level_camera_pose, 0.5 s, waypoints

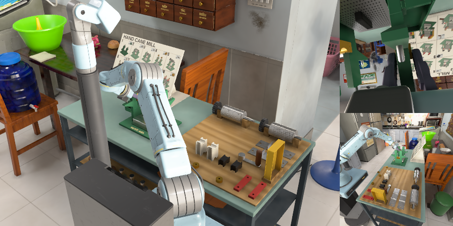R -173 816 1500, 48 68 55, -75 0 66, 25. Base. Camera 955, -1 52 86, 100 3 0
R457704625548568555425500566025 B500500500

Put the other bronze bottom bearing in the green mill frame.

R457710625548568555425500566000
